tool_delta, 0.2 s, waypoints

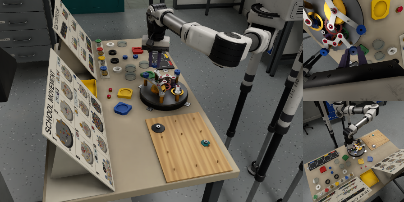R 38 592 1038, 0 100 0, -100 0 7, 22. Base. Camera 702, 3 61 79, 100 -4 0

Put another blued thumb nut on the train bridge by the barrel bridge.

R498490505501500489478 B500500500
